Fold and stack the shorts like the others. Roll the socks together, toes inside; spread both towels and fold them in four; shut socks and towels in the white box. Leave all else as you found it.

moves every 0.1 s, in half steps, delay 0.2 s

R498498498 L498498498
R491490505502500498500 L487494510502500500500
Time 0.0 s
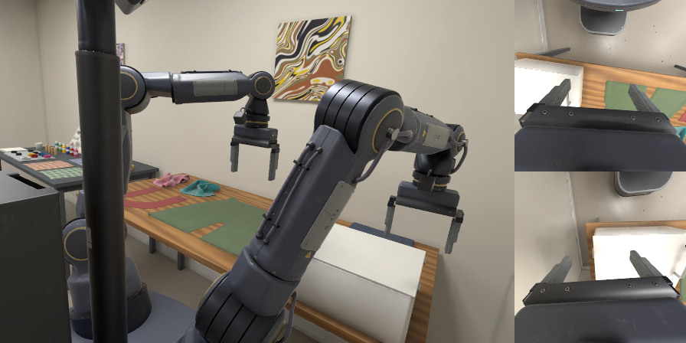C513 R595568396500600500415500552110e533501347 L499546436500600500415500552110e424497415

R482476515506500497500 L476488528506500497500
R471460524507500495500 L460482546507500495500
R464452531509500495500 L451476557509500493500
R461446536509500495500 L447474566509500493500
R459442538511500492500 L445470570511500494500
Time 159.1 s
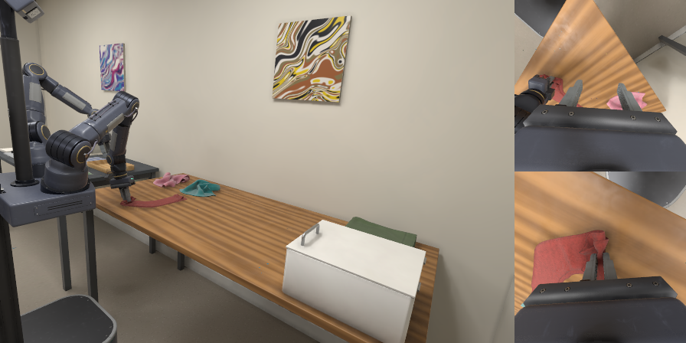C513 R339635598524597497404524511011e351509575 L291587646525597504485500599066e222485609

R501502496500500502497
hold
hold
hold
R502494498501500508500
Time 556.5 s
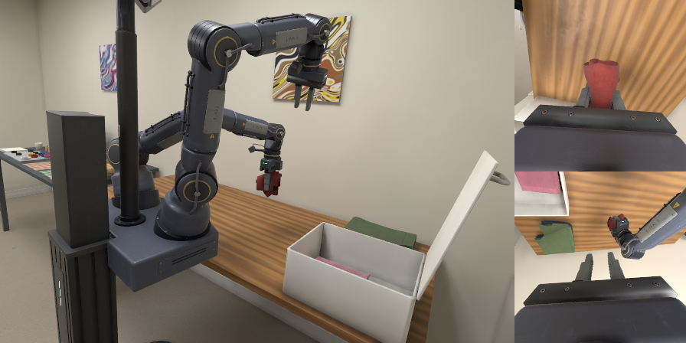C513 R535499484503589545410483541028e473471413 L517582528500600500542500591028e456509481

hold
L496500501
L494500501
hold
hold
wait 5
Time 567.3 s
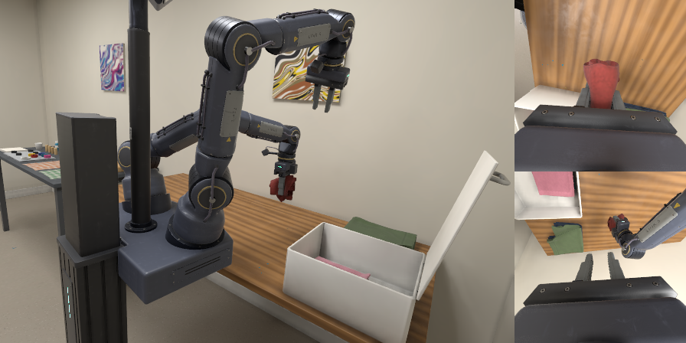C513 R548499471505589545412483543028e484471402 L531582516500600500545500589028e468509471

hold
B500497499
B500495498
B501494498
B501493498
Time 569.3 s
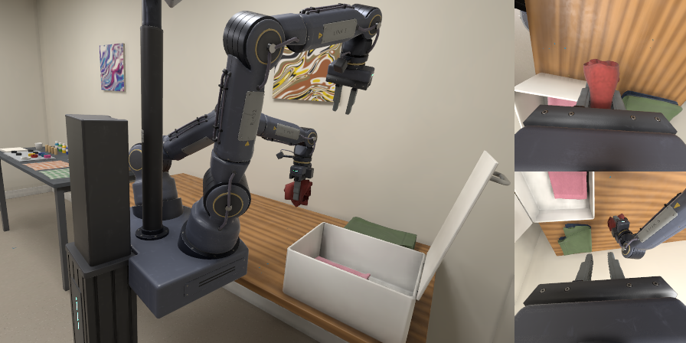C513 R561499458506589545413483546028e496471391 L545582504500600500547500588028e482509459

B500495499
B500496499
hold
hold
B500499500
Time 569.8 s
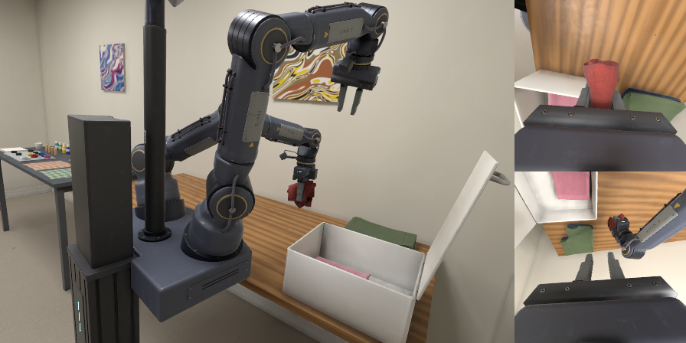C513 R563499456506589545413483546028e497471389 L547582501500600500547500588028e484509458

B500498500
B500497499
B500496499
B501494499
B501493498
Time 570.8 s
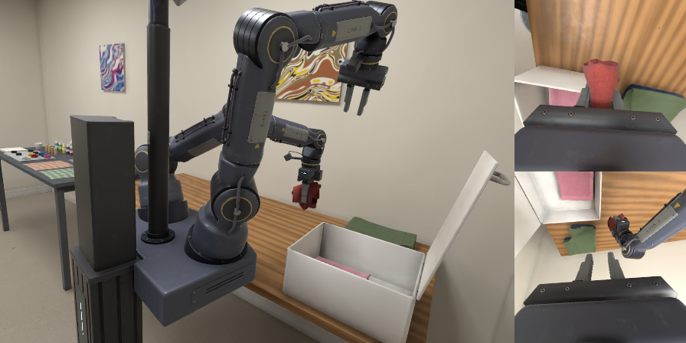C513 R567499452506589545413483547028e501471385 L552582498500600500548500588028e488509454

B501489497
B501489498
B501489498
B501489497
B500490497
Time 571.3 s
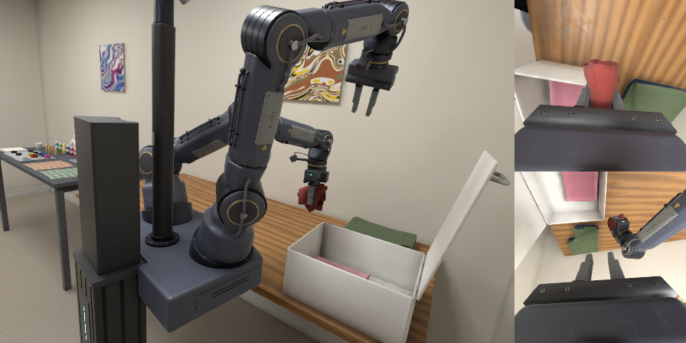C513 R572499447507589545414483548028e505471381 L556582493500600500549500587028e492509450

B500490498
B501491498
B501492498
B501492498
B500493499
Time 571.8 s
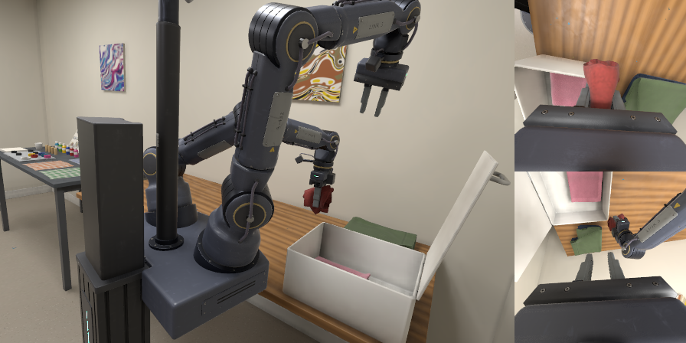C513 R576499443507589545414483548028e508471377 L561582489500600500550500587028e496509446

B500495499
B500497499
B501498499
hold
B500499500
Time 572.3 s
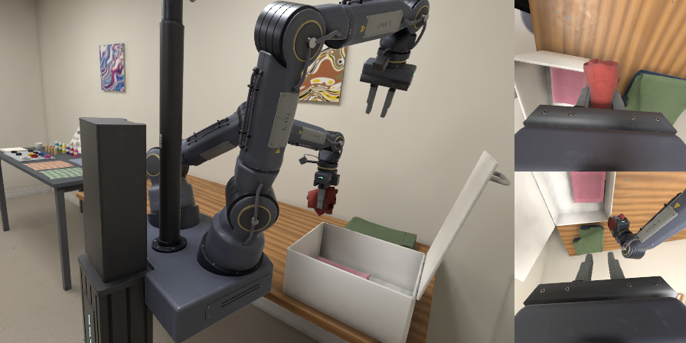C513 R578499440507589545414483549028e510471375 L563582486500600500550500587028e498509445

B500498500
B500496499
B500495498
B501494498
B501492498
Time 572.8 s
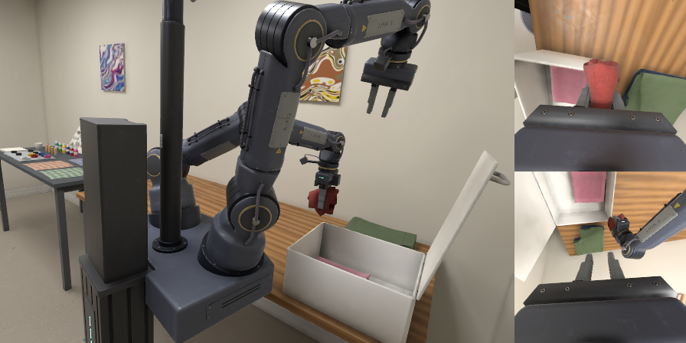C513 R579499439508589544415483549028e511471374 L564582485500600500550500586028e499509443

B501491498
B501490498
B501490498
B501490498
B501490497
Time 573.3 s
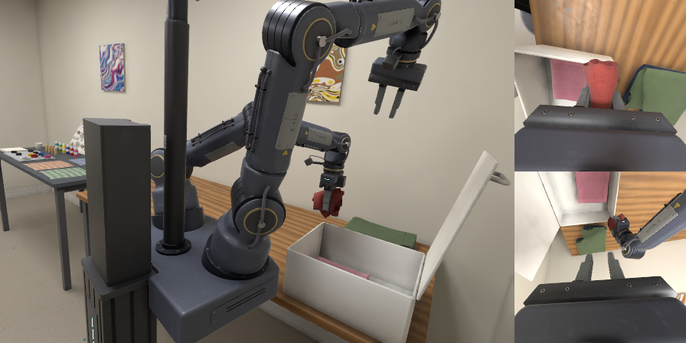C513 R582499435508589544415483550028e514471371 L568582482500600500551500586028e503509440

B501489497
B500489497
B500490498
B501491498
B501492498
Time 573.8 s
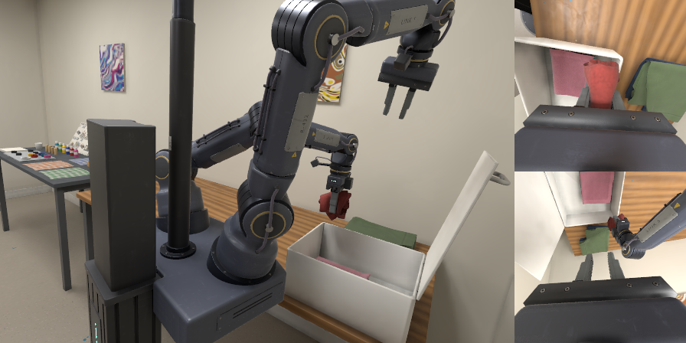C513 R586499430508589544415483550028e517471367 L573582477500600500552500586028e507509436

B501493498
B500495499
B500496499
hold
B501497499
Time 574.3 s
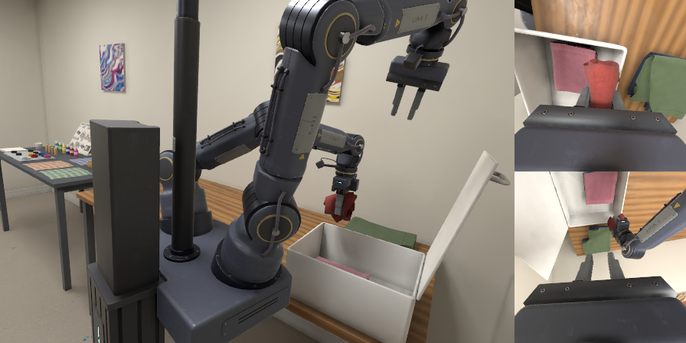C513 R589499427508589544416483551028e519471364 L576582474500600500552500585028e510509434

B501488497
B503472493
B503457490
B504447488
B504443486
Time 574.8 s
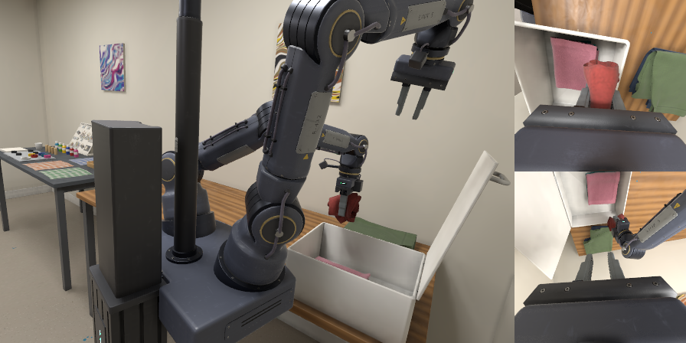C513 R594498421510589544416483552028e526471356 L581582468501600499553500585028e518509426

B505444486
B504452488
B503465492
L493496505500500500500 B501481495
hold
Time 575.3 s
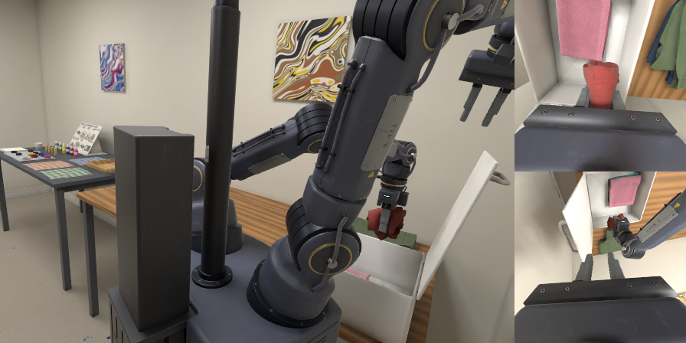C513 R615499395511589544419482556028e542471336 L605583442500600500557500582028e537509406

hold
hold
hold
hold
hold
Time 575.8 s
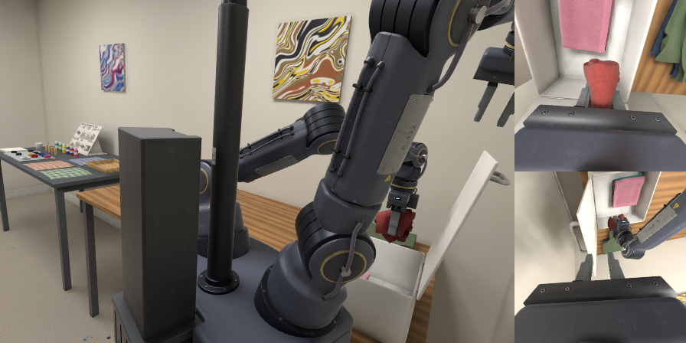C513 R616498394511589544419483556028e543471334 L606582441500600500558500582028e538509404

hold
hold
hold
hold
hold
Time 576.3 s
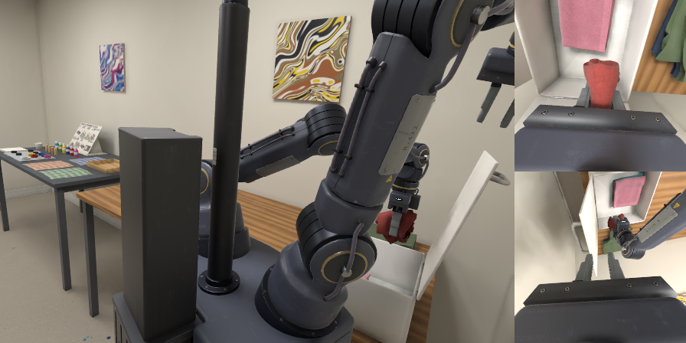C513 R617499393511589544419483556028e543471334 L606582440500600500558500582028e538509404

hold
L498500500
L500506500502500498500
L502514500504500497500
L504522497505500495500
L504526497505500495500
L506530497507500495500
L506534499507500495500
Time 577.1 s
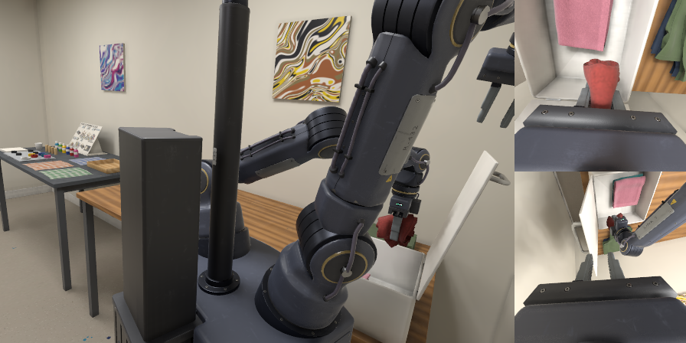C513 R617499393511589544419483556028e543471334 L607587440502600503558496582028e538512402

L506536499507500495500
L506538501507502495500
L508542501507502493500
L508550503507500493500
L507552505507500495500
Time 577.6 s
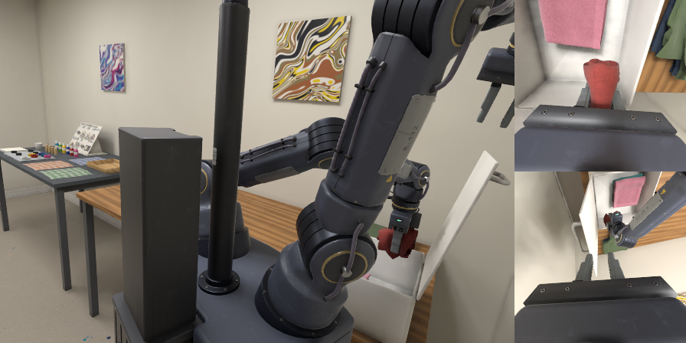C513 R617499393511589544419483556028e543471334 L610597439507599510558488581028e539518398

L507554505507500495500
L507554505507500495500
L507556505507500495500
L505552505505500495500
L503550506503500495500
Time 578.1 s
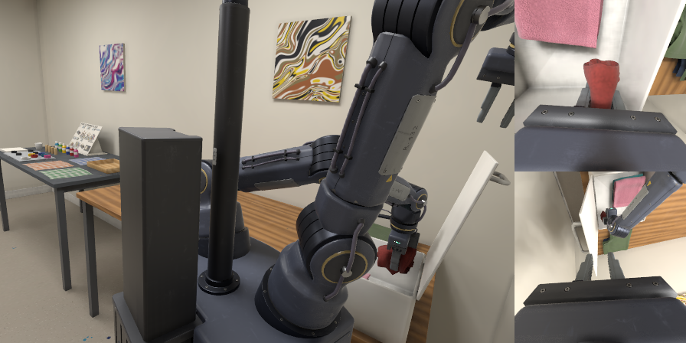C513 R617499393511589544419483556028e543471334 L612611441511598516557481580027e541527396

L501546506
L501542504502500498500
L500536502
L496534501
L494530497496500503500
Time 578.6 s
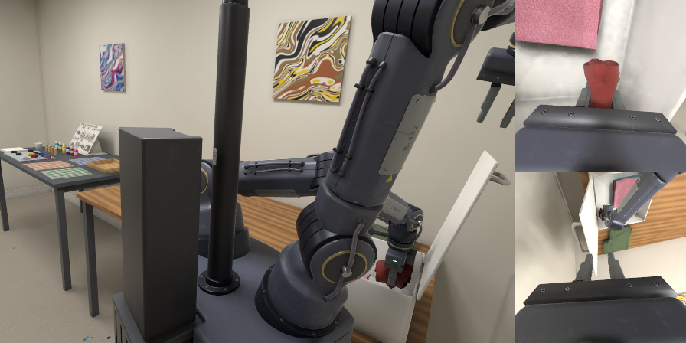C513 R617499393511589544419483556028e543471334 L613623442513598518557478579027e544534396

L491526491495500505500
L490524489491500505500
L490522487491500505500
L490516489489500508500
L490514489489500508500
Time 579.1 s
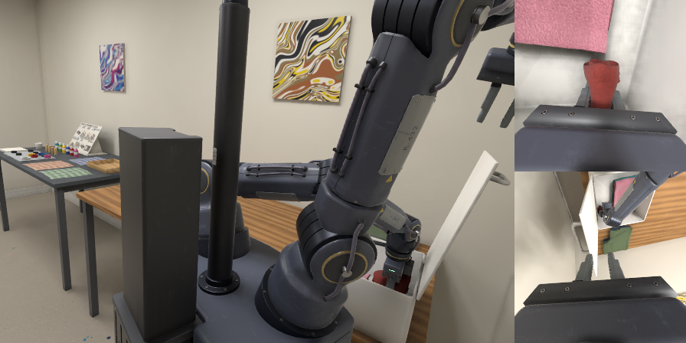C513 R617499393511589544419483556028e543471334 L612631440509599513557484581027e546537398

L491512491489500508500
L491508493491500505500
L495504495494500503500
hold
hold
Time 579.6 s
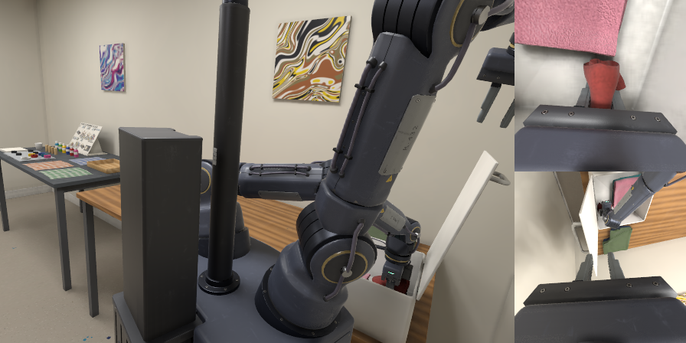C513 R617499393511589544419483556028e543471334 L611634438504600505558494581027e548538402

hold
L496500501500500500506
L496500501498500500518
hold
L498498500500500500530
L498498500500500500500
L496498499500500500516
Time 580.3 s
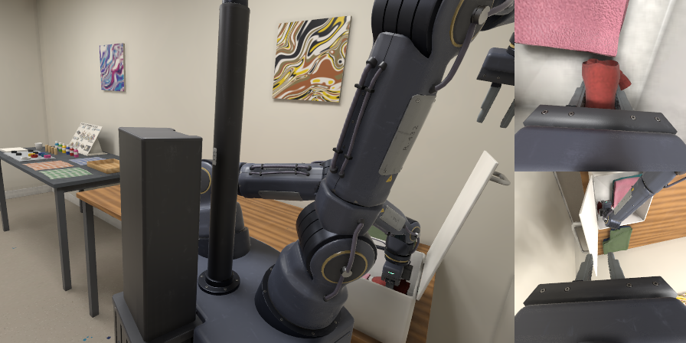C513 R617499393511589544419483556028e543471334 L610634437503600504558495581058e548538402

hold
L498496498498500500516
hold
L498498500500500500513
L496500501500500500500
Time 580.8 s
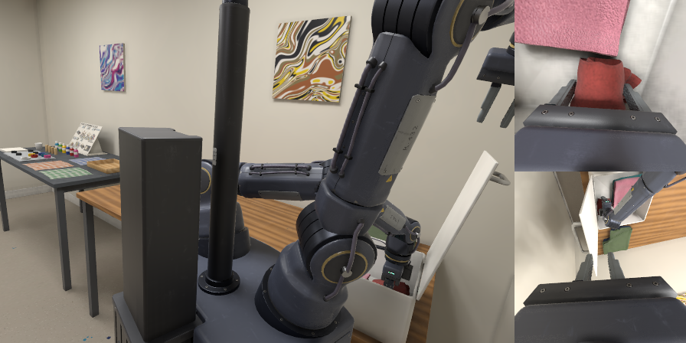C513 R617499393511589544419483556028e543471334 L610634437503600503558496582090e548538403

L496498501500500500509
L498498500
hold
hold
L496496501
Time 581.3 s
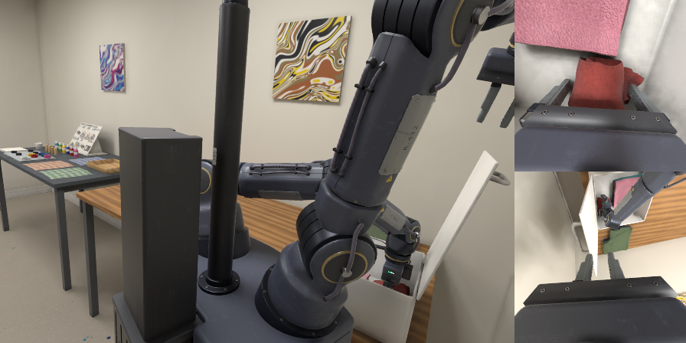C513 R617499393511589544419483556028e543471334 L610634437502600503558496582110e548538403

L496486501
L496474499
L496462499
L496458499
L496456499
L494456499
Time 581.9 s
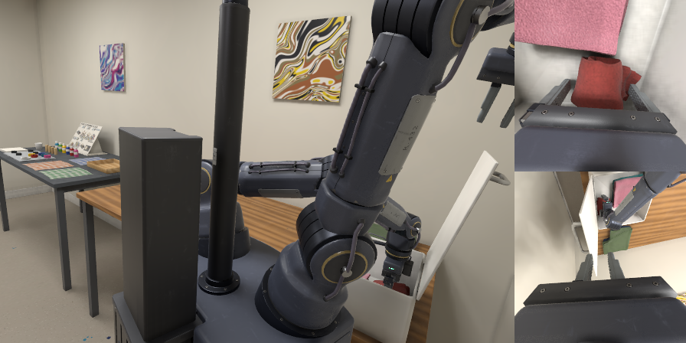C513 R617499393511589544419483556028e543471334 L610628437503600503558496582110e547533401

L496458499
L496468499
L496480501
hold
hold
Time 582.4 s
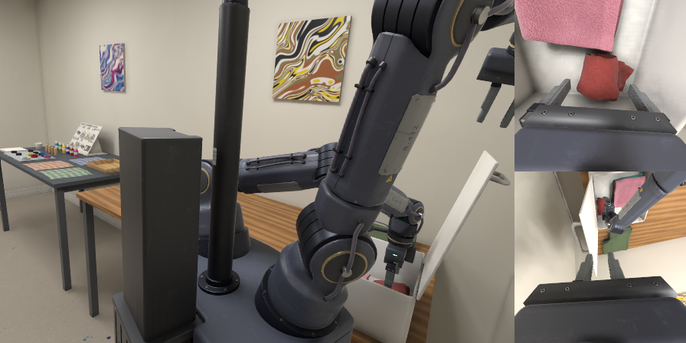C513 R617499393511589544419483556028e543471334 L609619436503600503558496582110e545528400

hold
L496476499
L494454497498498500500
L493436495
L490436497500496500497
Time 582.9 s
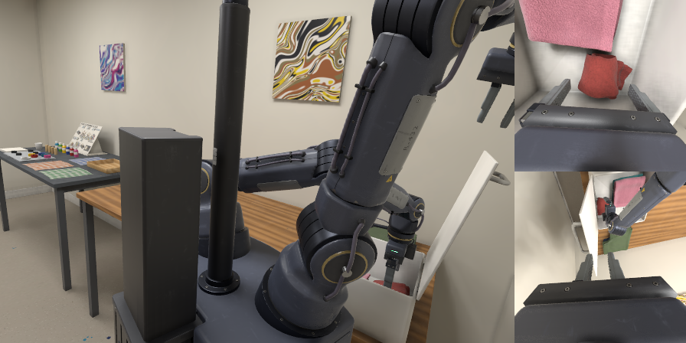C513 R617499393511589544419483556028e543471334 L609614436502600503557496582110e543525400

L490432499
L486434500500496500495
L484436502
L482440504500496500500
L481446509498496500500
